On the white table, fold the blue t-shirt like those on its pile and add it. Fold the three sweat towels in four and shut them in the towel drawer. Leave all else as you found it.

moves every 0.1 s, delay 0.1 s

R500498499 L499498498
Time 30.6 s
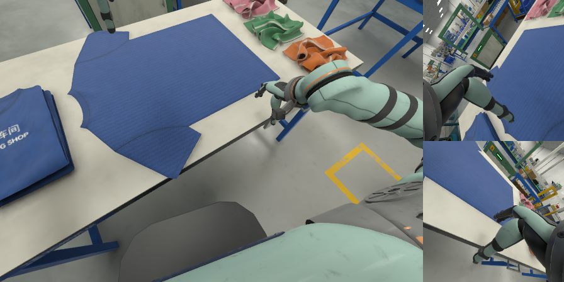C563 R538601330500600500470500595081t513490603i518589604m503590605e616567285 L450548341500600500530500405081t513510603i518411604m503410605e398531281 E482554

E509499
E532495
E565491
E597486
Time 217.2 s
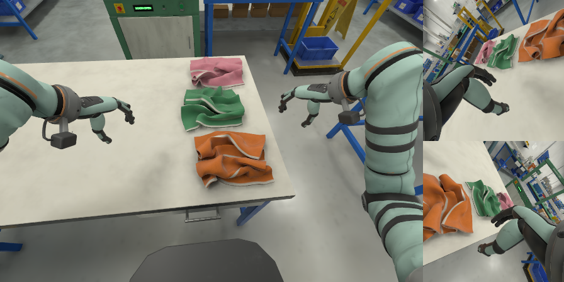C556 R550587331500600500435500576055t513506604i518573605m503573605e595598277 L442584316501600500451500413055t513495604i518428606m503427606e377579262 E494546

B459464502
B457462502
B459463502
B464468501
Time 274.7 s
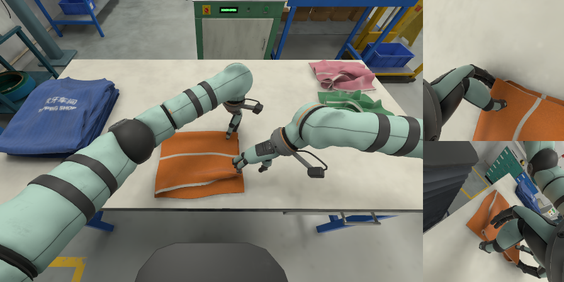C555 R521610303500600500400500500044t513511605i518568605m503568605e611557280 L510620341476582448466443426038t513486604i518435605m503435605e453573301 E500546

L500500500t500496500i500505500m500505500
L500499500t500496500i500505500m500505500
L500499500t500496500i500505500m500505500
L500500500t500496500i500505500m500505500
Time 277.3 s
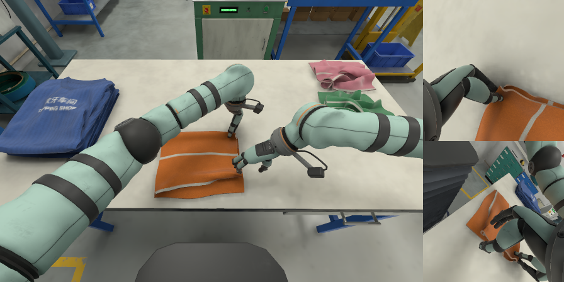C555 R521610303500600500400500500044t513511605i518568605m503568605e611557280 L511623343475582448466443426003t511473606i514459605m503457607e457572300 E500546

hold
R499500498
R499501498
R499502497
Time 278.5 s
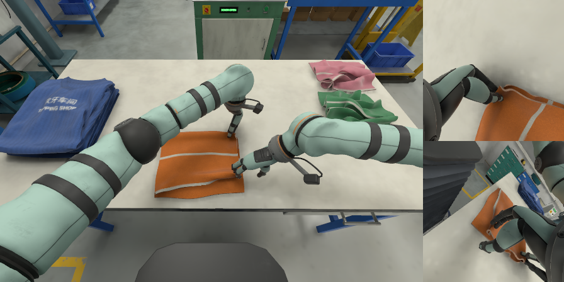C555 R521616302500600500400500500044t513511605i518568605m503568605e611560279 L511623343475582448466443426003t511473606i514459605m503457607e456572300 E500546

R499501504
R499500505
R499500506
R499500507
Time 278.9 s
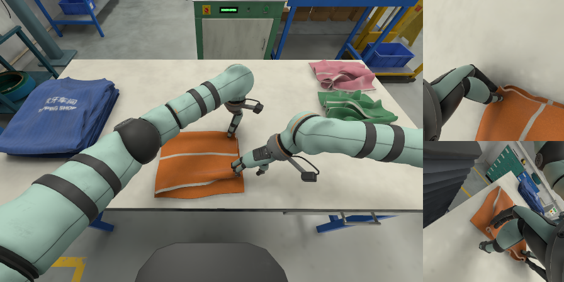C555 R521617305500600500400500500044t513511605i518568605m503568605e610562280 L511623343475582448466443426003t511473606i514459605m503457607e456572300 E500546

R499500506
R499500506
R499500505
R499500505
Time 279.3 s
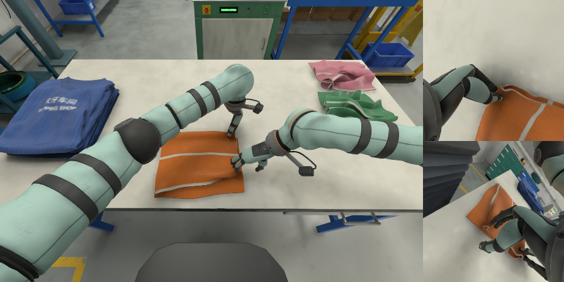C555 R520618308500600500400500500044t513511605i518568605m503568605e609562281 L511623343475582448466443426003t511473606i514459605m503457607e456572300 E500546

R500500504
R499499503
R499499502
hold
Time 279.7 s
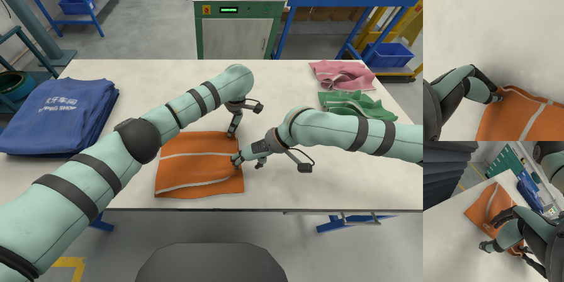C555 R520618310500600500400500500044t513511605i518568605m503568605e609562281 L511623343475582448466443426003t511473606i514459605m503457607e456572300 E500546

hold
hold
R498495499500500501500
R496492499500500503500
R493490498500500506500
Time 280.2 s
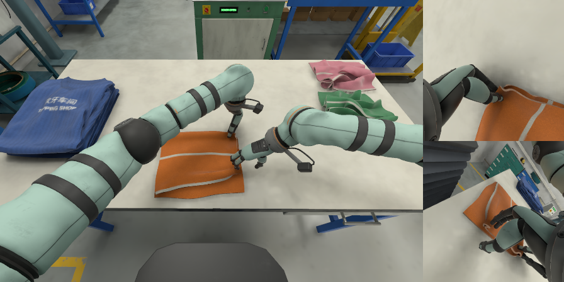C555 R520618310499600500400499500044t513511605i518568605m503568605e609562281 L511623343475582448466443426003t511473606i514458605m503457607e456572300 E500546

R490490498500500508500
R487492497500500511500
R483495496500500513500
R480497494500500513500
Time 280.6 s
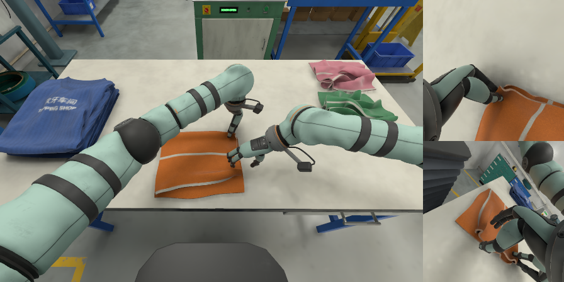C555 R516614309487599500401487500044t513511605i518568605m503568605e609564280 L511623343475582448466443426003t511473606i514458605m503457607e456572300 E500546

R478498493500500513500
R480498493500500514500
R484499493501500513500
R488502493501501509500
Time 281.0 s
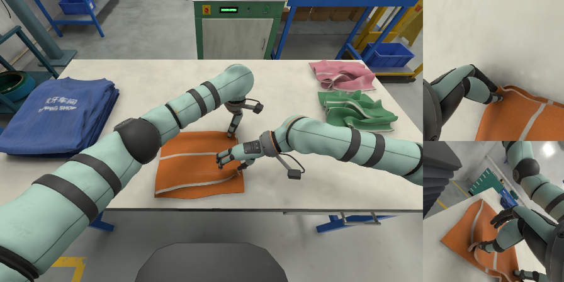C555 R507613307467594499406467500044t513511605i518568605m503568605e608573278 L511623343475582448466443426003t511473606i514458605m503457607e456572300 E500546

R492506493500500505500
R495508494
R498507496
R499504497
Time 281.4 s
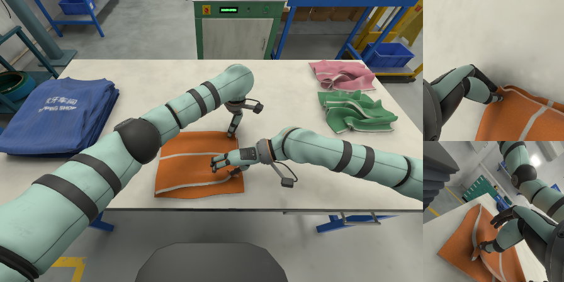C555 R503616305458591500409458500044t513511605i518568605m503568605e607579275 L511623343475582448466443426003t511473606i514458605m503457607e456572300 E500546

hold
hold
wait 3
R498499499
hold
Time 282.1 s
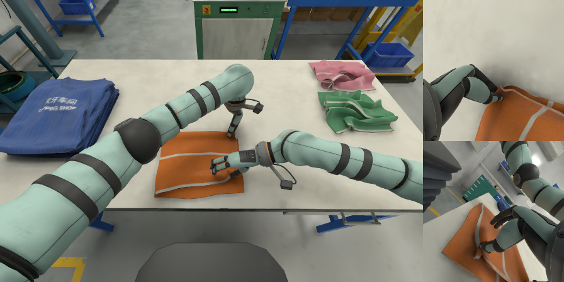C555 R503617304458591500409458500044t513511605i518568605m503568605e607580274 L511623343475582448466443426003t511473606i514458605m503457607e456572300 E500546

hold
hold
R499500499
R499501499
R499502499t499500499
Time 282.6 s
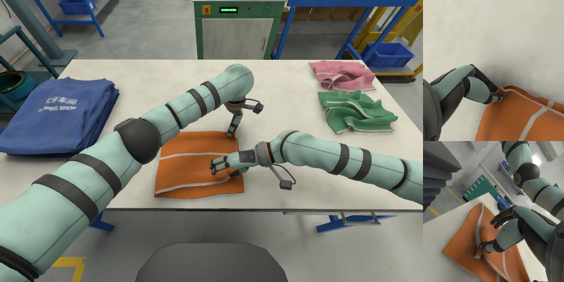C555 R503618304458591500409458500044t513511605i518568605m503568605e607580275 L511623343475582448466443426003t511473606i514458605m503457607e456572300 E500546

R499502499
R499502499
R499503499t500499500
hold
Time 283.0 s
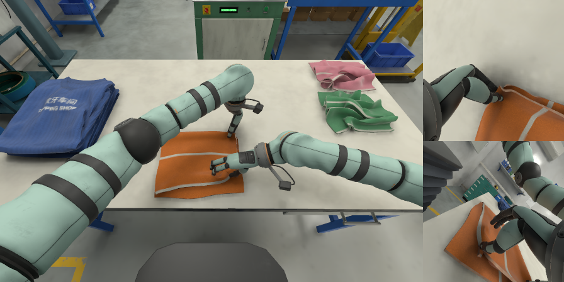C555 R503619304458591500409458500044t512512604i518568605m503568605e606581274 L511623343475582448466443426003t511473606i514458605m503457607e456572300 E500546

hold
R499500498t501498501
R499500497
R500500496t501497501
R500500494t502497501
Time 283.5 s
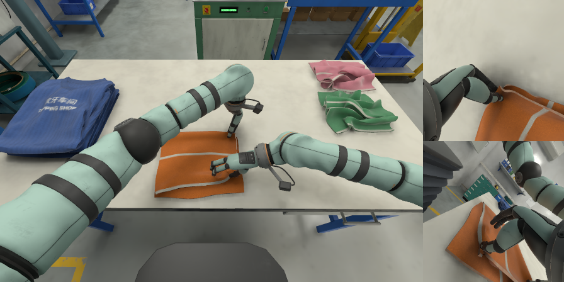C555 R503619304458591500409458500043t512512604i518568605m503568605e607581274 L511623343475582448466443426003t511473606i514458605m503457607e456572300 E500546

R500500493
R501500493t503496500
R501500493t503495500
R501500493
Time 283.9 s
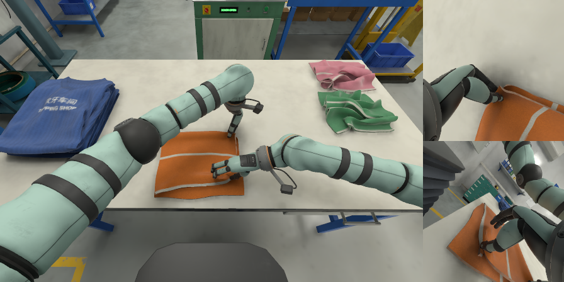C555 R503619302458591500409458500042t511513605i518568605m503568605e608581273 L511623343475582448466443426003t511473606i514458605m503457607e456572300 E500546

R501500493t503495500
R501500492t504495500
R501500492
R501500493
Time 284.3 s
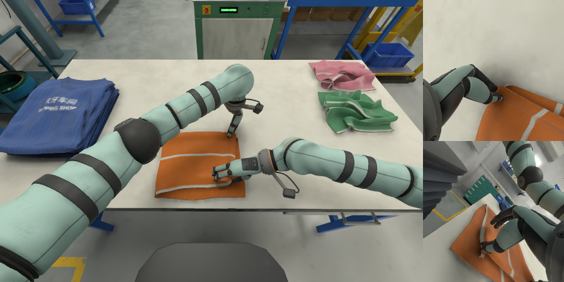C555 R504619299458591500409458500044t512511604i518568605m503568605e609581271 L511623343475582448466443426003t511473606i514458605m503457607e456572300 E500546

R501499494t499500500
R501499494t498502500
R500499495
R500499496t499502500
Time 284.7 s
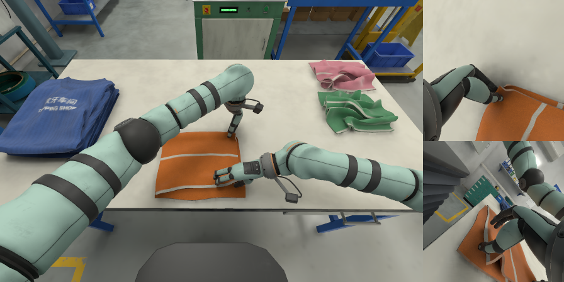C555 R505620297458591500409458500046t513509604i518568605m503568605e610580270 L511623343475582448466443426003t511473606i514458605m503457607e456572300 E500546

Rt500502500
hold
hold
R501494499t500494500i500505500m500506500
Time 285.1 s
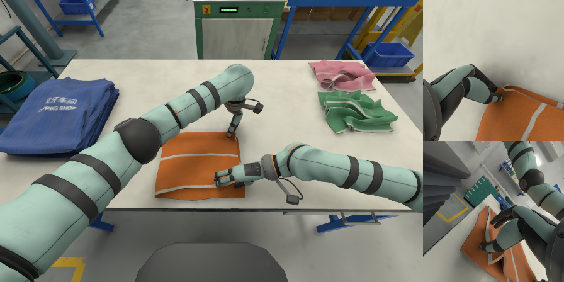C555 R505620296458591500409458500044t513511604i518568605m503568605e610580269 L511623343475582448466443426003t511473606i514458605m503457607e456572300 E500546

R504489499t500492500i500508500m500508500
R507486499i500507500 L499497498
R510485500 L499495498
R513486503500500502500 L498493498501501499500
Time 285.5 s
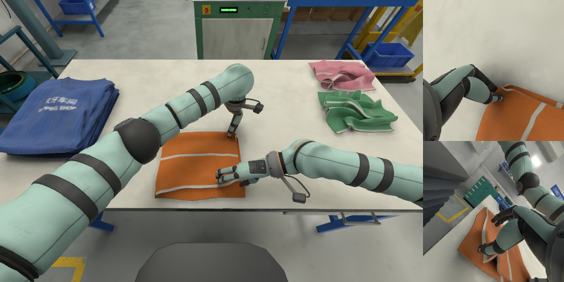C555 R508615296458591500409458500058t512504604i518575605m503575605e612577269 L511622343475582448466443426003t511473606i514458605m503457607e456572300 E500546

R516488508500500504500 L497492497501503499500
R517491515500500505500 L497490496501503499500
R516493520500500504500 L497487496502503499500
R510495521500500503500 L496487497502503499500
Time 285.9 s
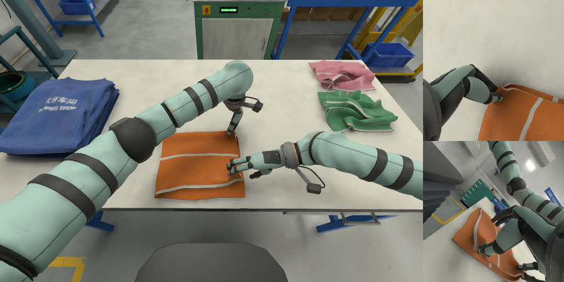C555 R516611302453588500412453500059t512504604i518576605m503576605e616575264 L510619342475583451462445426003t511473606i514458605m503457607e454573301 E500546

R504498521500500503500e494505506 L495488497501503499500
R501503520 L496489495501505499500
R499507519 L496489495502506499500
R498511518 L496490496502505499500
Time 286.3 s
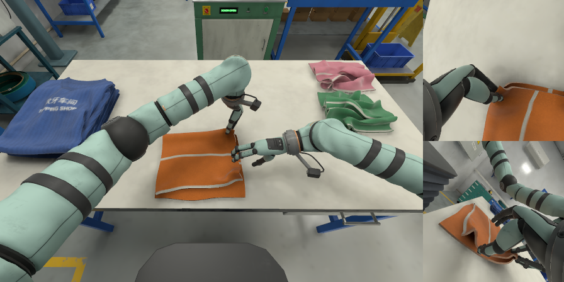C555 R518612312450586499414450500059t512504604i518576605m503576605e614577266 L509615341473585455456447427003t511473606i514458605m503457607e450573302 E500546

R498512517 L496491496502505499500
R498510513 L497492496501504499500
R498507508 L498494497500503499500
R499503503 L498496498
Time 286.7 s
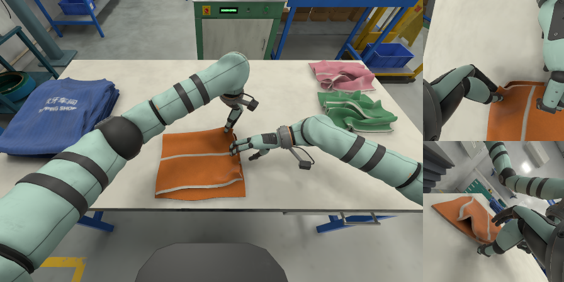C555 R517617319450586499414450500059t512504604i518576605m503576605e610582269 L508612340471586459451450429003t511473606i514458605m503457607e447573302 E500546

hold
hold
R499498497501501500500
R499498493500502500500
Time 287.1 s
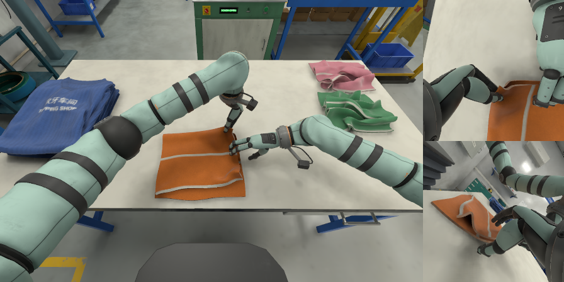C555 R517618319450587500413450500059t512504604i518576605m503576605e609583270 L508611340471586459450450430003t511473606i514458605m503457607e446573303 E500546

R498499490500503500500
R498499488500504500500
R497499487500505500500
R496499486500505499500
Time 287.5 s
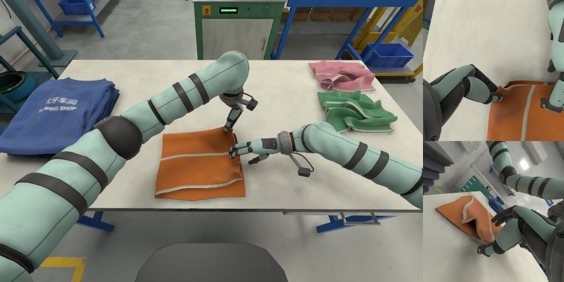C555 R517618315450587502414450505059t512504604i518576605m503576605e611582267 L508611340471586459450449430003t511473606i514458605m503457607e446573303 E500546

R495499488500505499500 L499498499501500500500
R494499489500506500500
R491499491500508500500
R487500492500508500500e501492507
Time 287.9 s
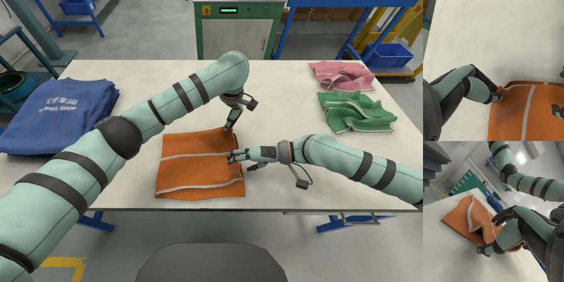C555 R515618310451587507414451513059t512504604i518576605m503576605e614580264 L508611340471587459450450429003t511473606i514458605m503457607e446573303 E500546

R486499495501505500500
R486498498
R486498499
R488498499
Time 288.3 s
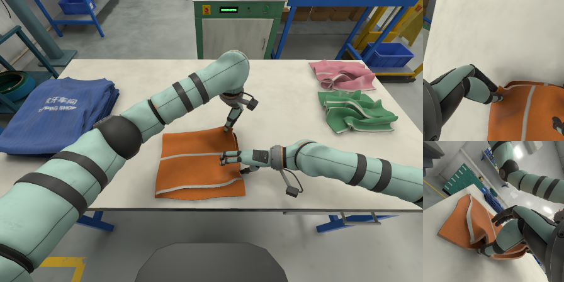C555 R509618309452587511415450518060t512504604i518576605m503576605e613577267 L508611340471587459450450429003t511473606i514458605m503457607e446573303 E500546

R491499499
R492498499
R495498499
R498499499500500500500
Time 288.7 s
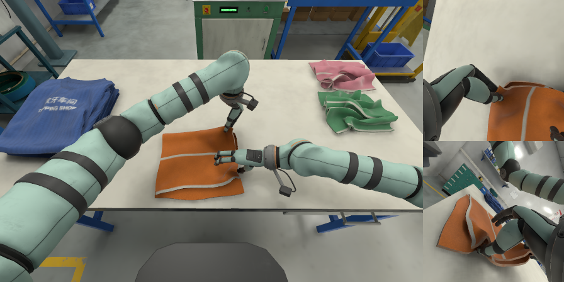C555 R506618309451587511415450518060t512503604i518576605m503576605e611578270 L508611340471587459450450429003t511473606i514458605m503457607e446573303 E500546

hold
hold
hold
R502498499
R505498499
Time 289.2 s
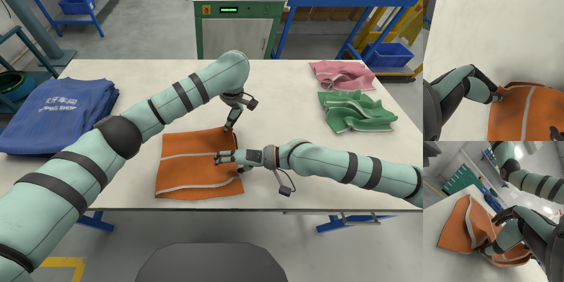C555 R506618309451587511415450518060t512503604i518576605m503576605e611578270 L508611340471587459450450429003t511473606i514458605m503457607e446573303 E500546

R507498498
R507497498
R503495498
R500494498
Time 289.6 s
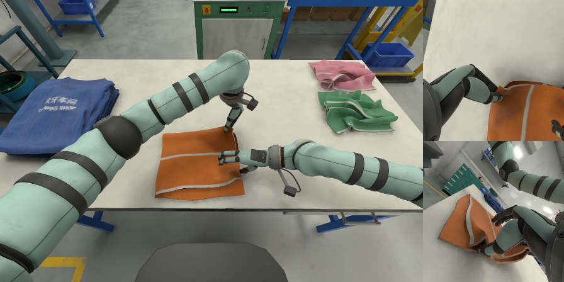C555 R509618309451587511415450518060t512503604i518576605m503576605e613577268 L508611340471587459450450429003t511473606i514458605m503457607e446573303 E500546

R496494498
R492494498
R491496499
R491498499
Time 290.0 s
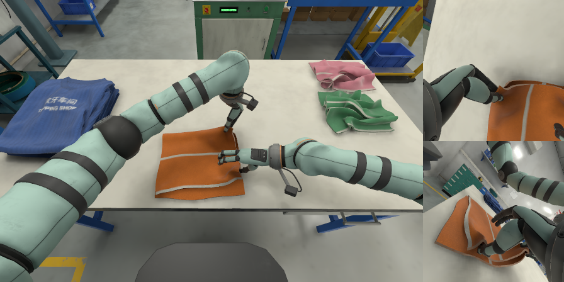C555 R507616309451587511415450518060t512503604i518576605m503576605e612576270 L508611340471587459450450429003t511473606i514458605m503457607e446573303 E500546

R492499499e495500507
R493499498
hold
hold
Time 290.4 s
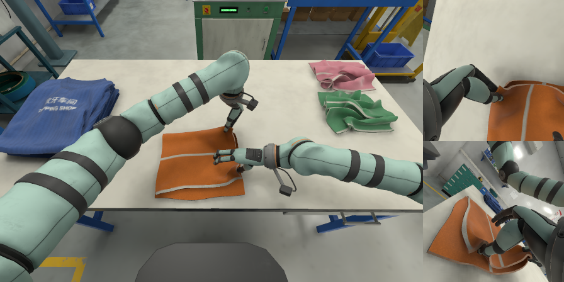C555 R505616309451587511415450518060t512503604i518576605m503576605e611576272 L508611340471587459450450429003t511473606i514458605m503457607e446573303 E500546

hold
R499500499t500507500i500493500m500494500
R499501498t500513500i500488500m500489500
R499502497t500513500i500487500m500488500
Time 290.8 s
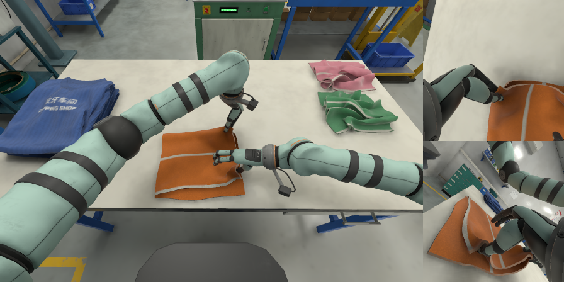C555 R505617309451587511415450518054t512506604i518572605m503573605e611577272 L508611340471587459450450429003t511473606i514458605m503457607e446573303 E500546

R499502497t500512500i500488500m500488500
R500502498t500510500i500488500m500488500
R500502498t500509500i500488500m500488500
Rt500510500i500492500m500489500
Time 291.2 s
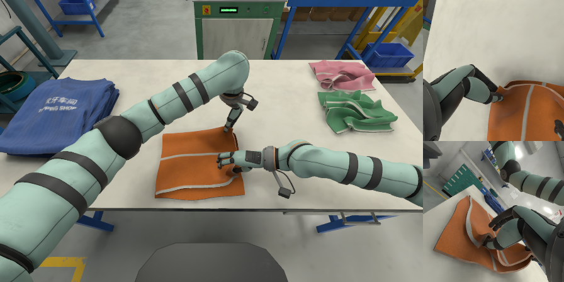C555 R505618308451587511415450518025t512520605i518557605m503558606e611577271 L508611340471587459450450429003t511473606i514458605m503457607e446573303 E500546

R499500497t500504500i500495500m500494500
R500500497t500503500i500497500m500496500
R501500498i500499500
R501500498t501506498i500496499m500497499
